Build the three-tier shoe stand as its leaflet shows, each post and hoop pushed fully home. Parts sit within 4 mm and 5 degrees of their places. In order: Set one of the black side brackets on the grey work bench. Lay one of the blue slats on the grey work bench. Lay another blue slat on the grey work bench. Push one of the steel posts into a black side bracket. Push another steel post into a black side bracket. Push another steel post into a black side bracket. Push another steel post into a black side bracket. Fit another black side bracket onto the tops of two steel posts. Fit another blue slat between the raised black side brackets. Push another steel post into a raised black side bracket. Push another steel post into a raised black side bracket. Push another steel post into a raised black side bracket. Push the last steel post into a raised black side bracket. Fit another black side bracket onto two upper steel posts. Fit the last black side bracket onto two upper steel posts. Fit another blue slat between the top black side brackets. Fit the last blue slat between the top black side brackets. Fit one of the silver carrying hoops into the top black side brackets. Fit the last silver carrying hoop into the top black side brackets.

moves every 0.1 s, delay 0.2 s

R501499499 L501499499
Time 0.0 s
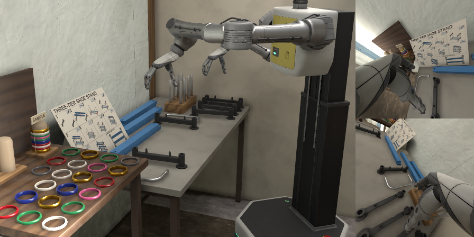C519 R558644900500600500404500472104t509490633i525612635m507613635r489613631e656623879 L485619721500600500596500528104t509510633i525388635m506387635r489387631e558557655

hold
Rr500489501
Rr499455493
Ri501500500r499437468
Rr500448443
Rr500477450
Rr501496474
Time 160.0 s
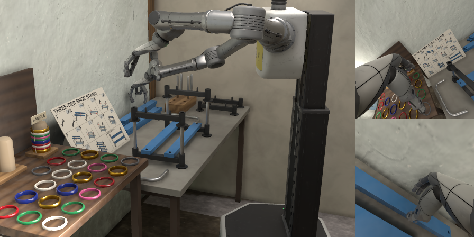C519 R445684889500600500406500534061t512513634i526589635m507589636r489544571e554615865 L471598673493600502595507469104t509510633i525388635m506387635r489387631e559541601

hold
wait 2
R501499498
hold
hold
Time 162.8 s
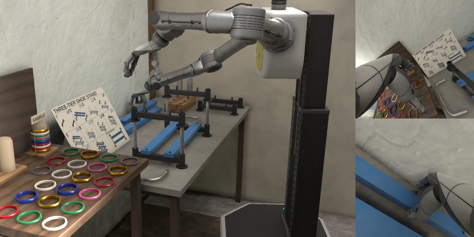C519 R445698888500600500406500535042t514521634i526578636m507579635r489544571e549619857 L471598673493600502595507469104t509510633i525388635m506387635r489387631e559541601

Rt502527493i499488497m499487496r500500497
R501492499t502526493r500500497
R501486499t502526493r500500497
R502483500t502526493r500500497
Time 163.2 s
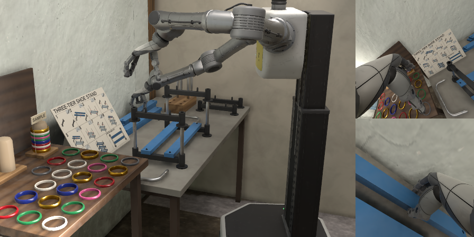C519 R445697888500600500406500535040t514523634i526578635m507578635r489544566e549619857 L471598673493600502595507469104t509510633i525388635m506387635r489387631e559541601

R502484500t502526493r500501497
R501489500t502526493r500501497
R501495500t502526493
Rt502526493r500501498
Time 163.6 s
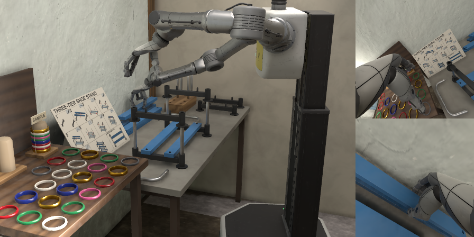C519 R445692889500600500406500535040t514523634i526578635m506578635r489545563e552618861 L471598673493600502595507469104t509510633i525388635m506387635r489387631e559541601

Rt502526493
R502497498t502526493r500501499
R503491489t502526493e505500505
R505484478500499500500t502526493e512501510
R508478467500497500500t502526493m500487496
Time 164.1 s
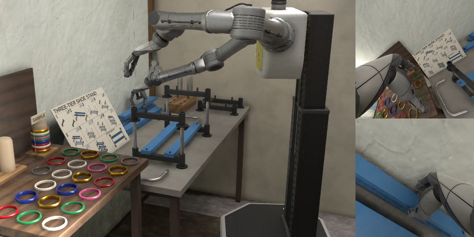C519 R445691888500600500406500535040t514523634i526578635m506578635r489546561e554618862 L471598673493600502595507469104t509510633i525388635m506387635r489387631e559541601

R509474459500493500500t502526493
R510472454500488500500t502526493
R510472453499484500500t502526493
R509474454499482499500t502526493
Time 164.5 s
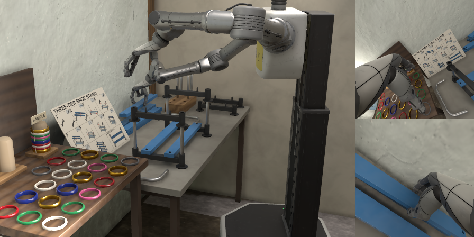C519 R448682873500600501404500528040t514523634i526578635m507578635r489546560e562619868 L471598673493600502595507469104t509510633i525388635m506387635r489387631e559541601

R509475457499481499500t502526493
R509476460499480500500t502526493
R509477462499480500500t501526493e497484510
R509477464499480499500t501526493
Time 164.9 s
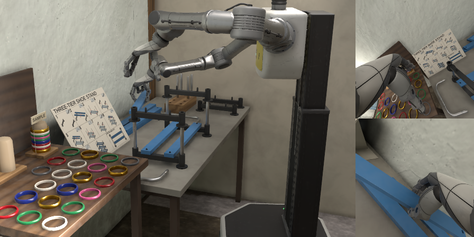C519 R452672854499600501400499503040t514523634i526578635m507578635r489546560e564616872 L471598673494600502595507469104t509510633i525388635m506387635r489387631e559541601

R509477466499480499500t501526493
R509478468499480500500t501526493
R510478469499480500500t501526493
R511479471500480499500t501526493
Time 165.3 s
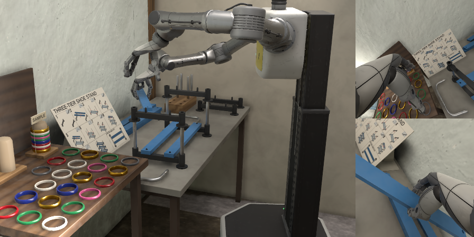C519 R455663839499600500403500474040t514523634i526578635m507578635r489546560e563609876 L471598673493600502595507469104t509510633i525388635m506387635r489387631e559541601

R510478471500481499500t501526493
R511478473499481500500t501526493
R512478474499480500500t501526493
R512479475499480499500t501526493
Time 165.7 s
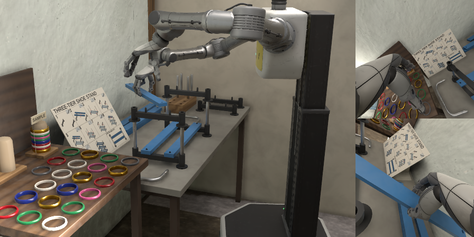C519 R460654826500600501415500448040t514523634i526578635m507578635r489546560e560603878 L471598673493600502595507469104t509510633i525388635m506387635r489387631e559541601

R512478475499480499500t501526493i498487497
R512478476500480500500t501526493
R513478477500480500500t501526493
R513478477499481500500t501526493
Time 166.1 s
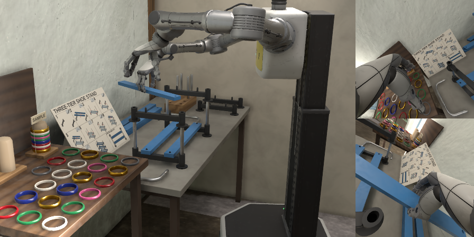C519 R465646816500600500433500426040t514523634i526578635m507578635r489546560e556597879 L471598673493600502595507469104t509510633i525388635m506387635r489387631e559541601

R513478477499481499500t501526493
R513478478500480499500t501526493
R513479479500481500500t501526493
R509486487499488500500t501526493
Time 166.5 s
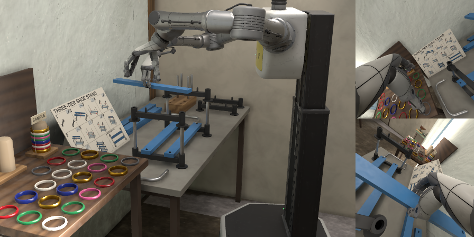C519 R471636805500600501460500408040t514523634i525578635m507578635r489546560e551592877 L471598673493600502595507469104t509510633i525388635m506387635r489387631e559541601

Rt501526493
R501497500t501526493
Rt501526493
Rt501526493
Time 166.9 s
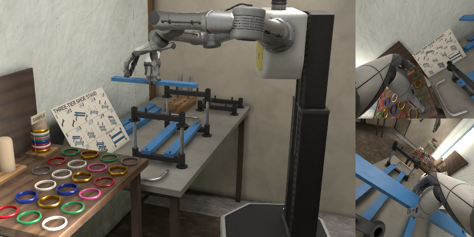C519 R473633802500600500470500405040t514523634i525578635m507578635r489546560e550591876 L471598672493600502595507469104t509510633i525388635m506387635r489387631e559541601

Rt501526493
R504494496500496500500t501526493
R510486488500488500500t501526493
R514480481500482500500t501526493
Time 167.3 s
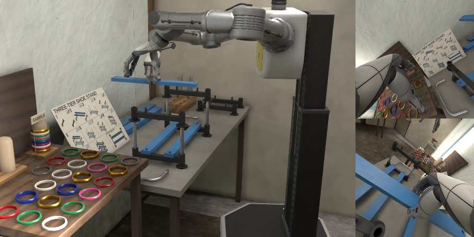C519 R473633801500600500470500404040t514523634i525578635m507578635r489546560e549590876 L471598673493600502595507469104t509510633i525388635m506387635r489387631e559541601

R516478479500481500500t501526493
R516477480500481500500t501526493
R517477481500481499500t501526493
R517477481500480499500t501526493
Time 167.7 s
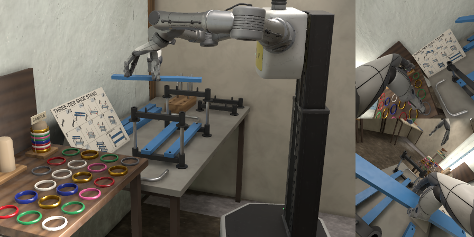C519 R478625794499600500495500400040t514523634i525578635m507578635r489546560e544587873 L471598672493600502595507469104t509510633i525388635m506387635r489387631e559541601

R517477480500480500500t501526493
R518477480500481500500t501526493
R519477480500481499500t501526493
R520477480500480499500t501526493i499488497
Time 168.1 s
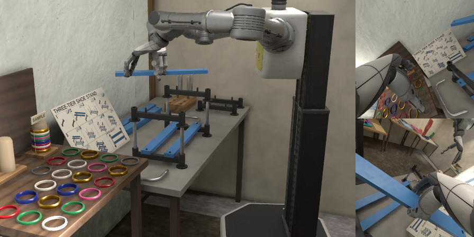C519 R485616786499600500524500403040t514523634i525578635m507578635r489546560e537583868 L471598672493600502595507469104t509510633i525388635m506387635r489387631e559541601

R521478479500480500500t500526493
R522480477500481500500t500526493
R523482475500481499500t500526494m499487497
R525487474500481499500t500526494
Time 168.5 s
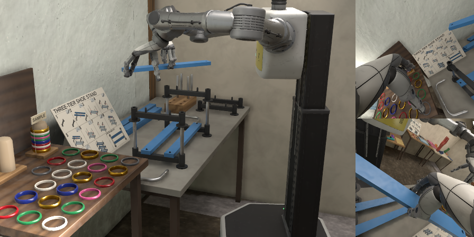C519 R495606775499600500553500415040t514523634i526578635m507578635r489546560e530579860 L471598672493600502595507469104t509510633i525388635m506387635r489387631e559541601

R527495472500481500500t500526493
R526507473500481500500t500526493
R523521476500481499500t500526493
R518534482500481499500t500526493e493520477
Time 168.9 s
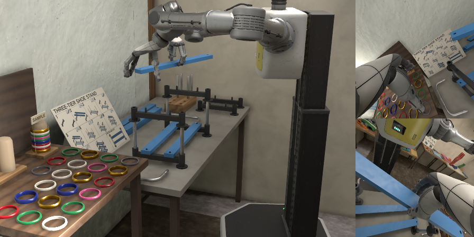C519 R504603765499600500573501431040t514523634i526578635m506578636r489546560e523579850 L471598672493600502595507469104t509510633i525388635m506387635r489387631e559541601

R513543488500481500500t500526493e496521480
R509544493500483500500t500526493m500487496e499523483
R506540496500486500500t500526493
R503533499500490500500t500526493
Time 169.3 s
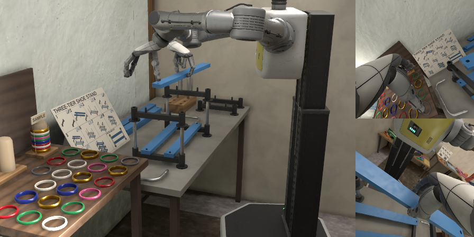C519 R511622757500600500590500457040t514523634i526578635m507578636r489546560e521589841 L471598672493600502595507469104t509510633i525388635m506387635r489387631e559541601

R502525500500493501500t500526493
R502515501500496501500t500526493
R502507501t500526493
R501501501500499500500t500526493
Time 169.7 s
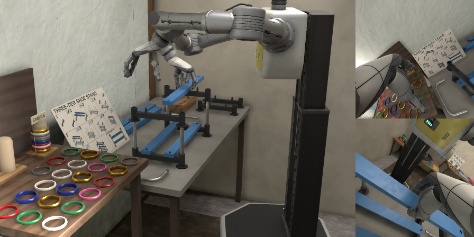C519 R511633757500600500595500468040t514523634i526578635m507578636r489546560e522595838 L471598672493600502595507469104t509510633i525388635m506387635r489387631e559541601

Rt500526493
Rt500526493
R501499501t500526493
Rt500526493
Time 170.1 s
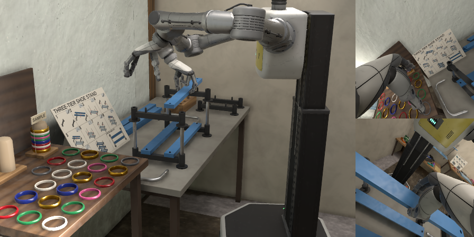C519 R511634757500600501595500469040t514523634i526578635m507578636r489546560e522595838 L471598672493600502595507469104t509510633i525388635m506387635r489387631e559541601

Rt500526493
Rt500526493
R502499502t500526493
Rt500526493
R501499502t500526493
Rt500526493
Rt500526493
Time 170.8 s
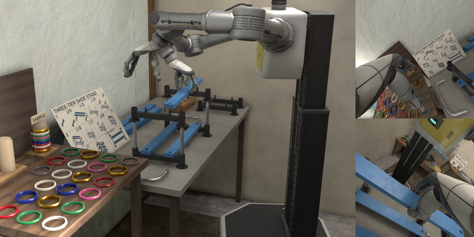C519 R511634757500600501595500469040t514523634i526578635m507578636r489546560e523595838 L471598672493600502595507469104t509510633i525388635m506387635r489387631e559541601

R501500501499500500500t500526493
R502505501498500501500t500526493
R502510501497501501500t500526493
R501508501497501501500t500526493
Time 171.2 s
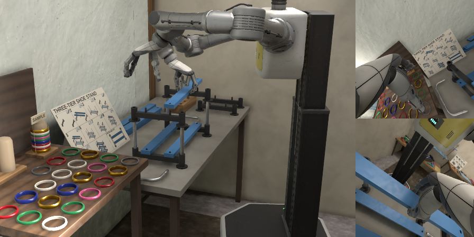C519 R512635757500600499595500469040t514523634i526578635m507578636r489546560e523596839 L471598672493600502595507469104t509510633i525388635m506387635r489387631e559541601

R501503501t500526493
Rt500526493
Rt500526493i499488498
Rt500526493
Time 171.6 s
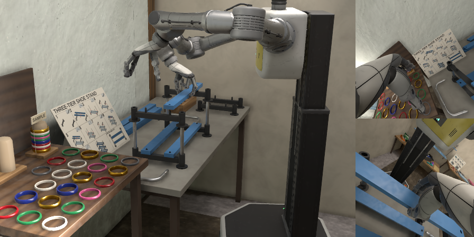C519 R512638757499600497595500468040t514523634i526578635m507578636r489546560e524598840 L471598672493600502595507469104t509510633i525388635m506387635r489387631e559541601

Rt500526493
R501499501t500526493
Rt500526493
R501500501t500526493
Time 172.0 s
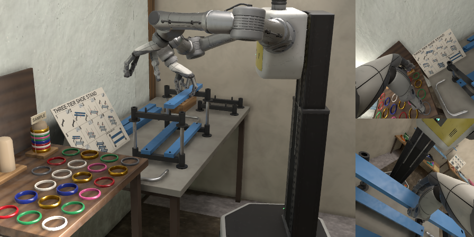C519 R512638757499600497595500468040t514523634i526578635m507578636r489546560e524598840 L471598672493600502595507469104t509510633i525388635m506387635r489387631e559541601

R501502501500499500500t500526493
R501504500t500526493
R501506500t500526493
R501507501t500526493
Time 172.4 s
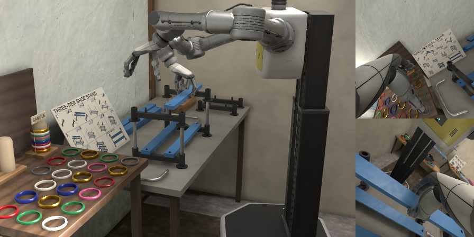C519 R512639757499600497595500469040t514523634i526578635m507578636r489546560e525599839 L471598672493600502595507469104t509510633i525388635m506387635r489387631e559541601

R501508502t500526493
R501508501t500526493
R501508501t500526493
R501507501t500526493
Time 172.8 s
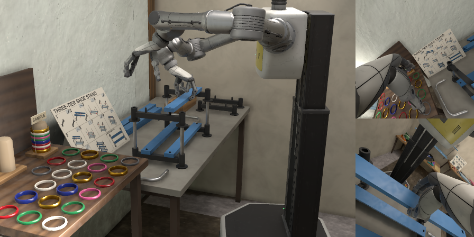C519 R511643757499600497595500469040t514523634i526578635m507578636r489546560e525601839 L471598672493600502595507469104t509510633i525388635m506387635r489387631e559541601

Rt500526493
Rt500526493
R501501501t500526493
Rt500526493
Rt499520496i499491498m499490497
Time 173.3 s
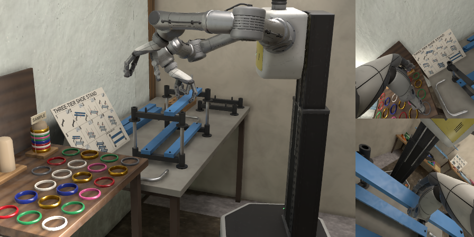C519 R511645757499600497595500469041t514522634i526579635m507579636r489546560e526602839 L471598672493600502595507469104t509510633i525388635m506387635r489387631e559541601

Rt500507499i500497499m500497499
Rt500499500i500501500m500501500
hold
Ri500501500m500501500
Rt500499500i500501500
Rt500498500i500503500m500503500
Rt499494500i500506500m500507500r500499503
Rt499493500i500508500m500508500r500499506
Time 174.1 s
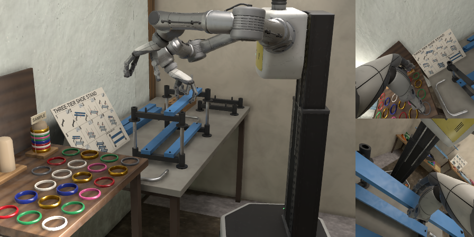C519 R511645757499600497595500469046t513520634i526581635m507581636r489546560e526602839 L471598672493600502595507469104t509510633i525388635m506387635r489387631e559541601

Rt499495500i500505500r500499506
Rr500499506
Rm500500499r500499505
hold
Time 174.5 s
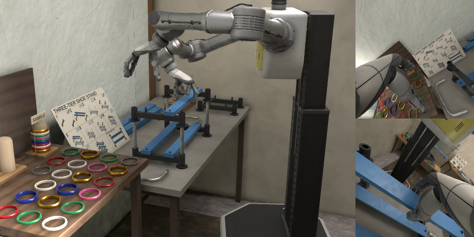C519 R511645757499600497595500469059t512513634i526588635m507589636r489544568e526602839 L471598672493600502595507469104t509510633i525388635m506387635r489387631e559541601

hold
hold
R501488501
R501477501
R501475501
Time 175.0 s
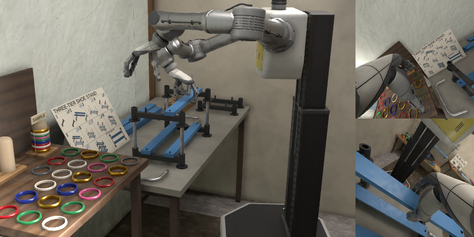C519 R511645757499600497595500469059t512513634i526588635m507588635r489544571e526601839 L471598672493600502595507469104t509510633i525388635m506387635r489387631e559541601

R502480501
R501488501
hold
hold
